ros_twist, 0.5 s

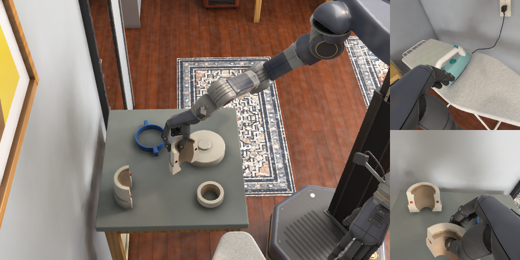R 599 -289 146, 38 28 -88, 59 -81 -1, 12, tips 15 33 124, 23 59 125, 6 61 125, -10 41 57, -22 42 51. L 496 277 313, 25 -23 -94, -87 -47 -11, 96, tips 15 12 123, 21 -106 124, 4 -106 125, -13 -107 122, -28 -104 102. Base. Camera 1090 533 1358, -37 -53 -76, -82 57 0

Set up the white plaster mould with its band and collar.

right_twist: {linear: {x: -0.145, y: -0.084, z: 0.024}, angular: {x: 0.00, y: 0.03, z: -0.66}}
right_gripper: {position: 0.000}
right_thumb: {thumb_x: 0.000, thumb_y: 0.000, thumb_z: 0.000}
right_index: {index_x: 0.000, index_y: 0.000, index_z: 0.000}
right_middle: {middle_x: 0.000, middle_y: 0.000, middle_z: 0.000}
right_ring: {ring_x: 0.001, ring_y: 0.003, ring_z: -0.002}
right_little: {little_x: -0.001, little_y: 0.001, little_z: -0.003}
left_twist: {linear: {x: 0.000, y: 0.000, z: 0.000}, angular: {x: 0.00, y: 0.00, z: 0.00}}
left_gripper: {position: 0.096}
left_thumb: {thumb_x: 0.000, thumb_y: 0.000, thumb_z: 0.000}
left_index: {index_x: 0.000, index_y: 0.000, index_z: 0.000}
left_middle: {middle_x: 0.000, middle_y: 0.000, middle_z: 0.000}
left_ring: {ring_x: 0.000, ring_y: 0.000, ring_z: 0.000}
left_little: {little_x: 0.000, little_y: 0.000, little_z: 0.000}
cmd_vel: {linear: {x: 0.000, y: 0.000}, angular: {z: 0.000}}
